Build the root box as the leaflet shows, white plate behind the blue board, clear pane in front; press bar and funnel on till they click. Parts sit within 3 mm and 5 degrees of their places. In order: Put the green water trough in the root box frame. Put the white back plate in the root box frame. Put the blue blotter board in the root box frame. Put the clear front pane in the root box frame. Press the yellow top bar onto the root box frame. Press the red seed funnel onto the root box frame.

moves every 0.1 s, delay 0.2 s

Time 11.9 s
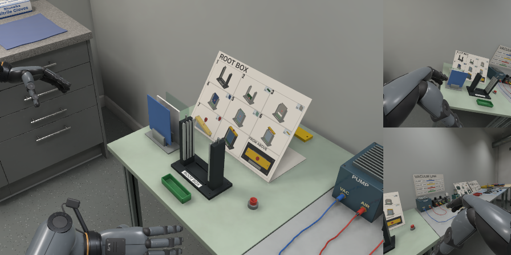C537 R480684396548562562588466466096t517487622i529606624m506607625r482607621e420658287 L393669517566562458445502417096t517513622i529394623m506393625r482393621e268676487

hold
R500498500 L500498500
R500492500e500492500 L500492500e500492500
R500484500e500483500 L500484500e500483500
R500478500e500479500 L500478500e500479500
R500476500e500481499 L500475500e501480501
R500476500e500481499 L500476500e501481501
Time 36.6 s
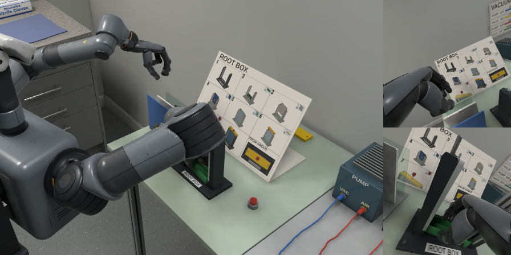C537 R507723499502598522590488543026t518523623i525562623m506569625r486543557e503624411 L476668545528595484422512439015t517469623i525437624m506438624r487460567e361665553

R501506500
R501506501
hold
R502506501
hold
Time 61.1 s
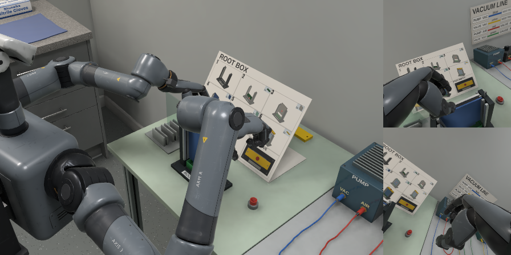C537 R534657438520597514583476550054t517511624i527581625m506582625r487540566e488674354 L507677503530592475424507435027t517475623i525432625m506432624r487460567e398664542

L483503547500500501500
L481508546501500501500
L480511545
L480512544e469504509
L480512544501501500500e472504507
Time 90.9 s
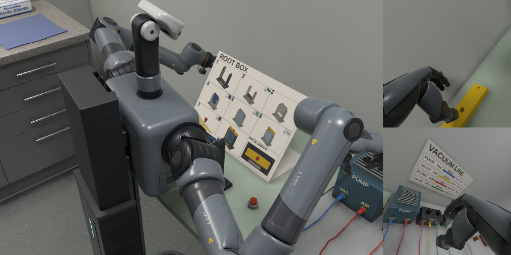C537 R598657421524597504596476512054t517511624i527581625m506582625r487540566e522673361 L544720622536593510411537473056t517490624i527417624m506417624r487460567e424652595

L499502504499492503500
hold
hold
L500500500500500500500
hold
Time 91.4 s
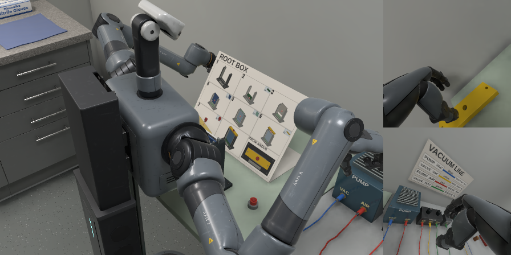C537 R598657421524597504596476512054t517511624i527581625m506582625r487540566e522673361 L543721625528595513417531454056t517490624i527417624m506417624r487460567e426650596

hold
L501500499499498502500
L501502498497497505500
L501505496495496508500
L501507495493494511500
L501507494492494512500
L500507494493495511500
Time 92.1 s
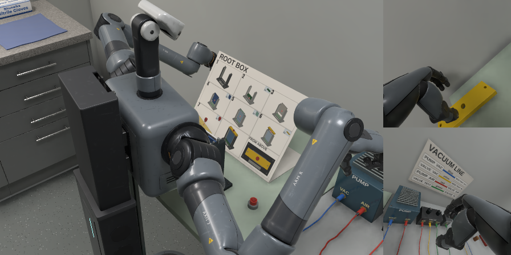C537 R598657421524597504596476512054t517511624i527581625m506582625r487540566e522673361 L543722624521597510417523450056t517490624i527417624m506417624r487460567e428650597

L500512496495496509500
L500516497496497506500
L500516499e509505503
L500514500
L500508500
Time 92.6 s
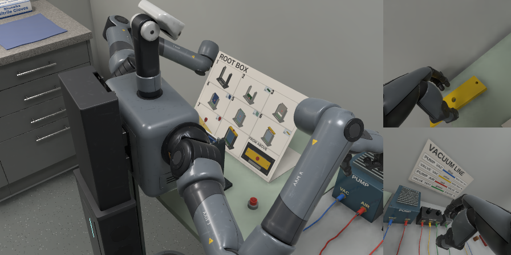C537 R598657421524597504596476512054t517511624i527581625m506582625r487540566e522673361 L543728621503600499419502441056t517490624i527417624m506417624r487460567e434654600

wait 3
Lt499499500
hold
hold
L499502501t500494500i500505500m500505500
L498503501500500501500t500495500
Li500505500m500505500
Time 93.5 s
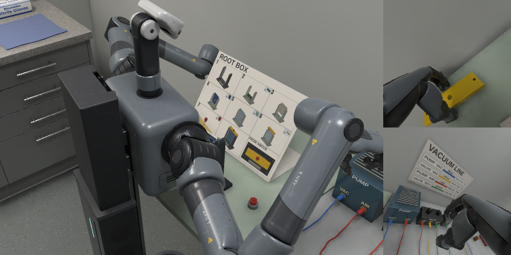C537 R598657421524597504596476512054t517511624i527581625m506582625r487540566e521673361 L543732621502600499419501441056t517490624i527417624m506417624r487460567e436655600

Lt500495500i500505500m500505500
Li500505500m500505500
Li500505500m500505500
L500503501t500495500i500499500m500505500
Lt500495500m500505500
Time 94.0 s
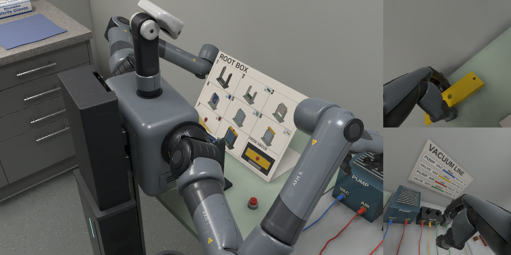C537 R598657421524597504596476512054t517511624i527581625m506582625r487540566e521673361 L542732621501600499419500441045t517487624i526425625m506425624r487460567e436655600

Lt500494500m500499500
L500501501t500491499i500505500m500503499r500500499
L499494502501499499500t502473494i499514497m500511496r500500497
L498485504t503460487i498521494m500520492
L493483511504499497500t504457485i498522494m500522491r500500497
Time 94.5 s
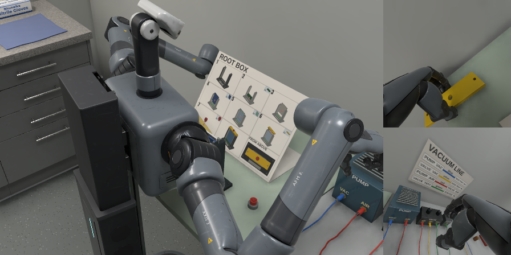C537 R598657421524597504596476512054t517511624i527581625m506582625r487540566e521673361 L542732621501600499419500441043t517486624i526425625m506428625r487460567e436655600

L487485517507498495500t505456483i498523493m500524490r500500497
L485480516508499494500r500500497
L486472513508502494500r500500497
L490473508506503496500r500500497
L493479505504502497500
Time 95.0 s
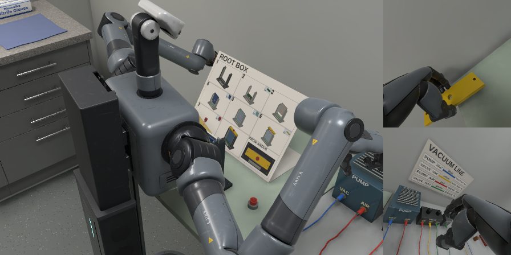C537 R598657421524597504596476512054t517511624i527581625m506582625r487540566e521673361 L538723628508599508421511439037t516482624i526428624m506428624r487460562e429649597

L497488503r500499498
L499497502501500500500
L500500501
Lr500499499
hold
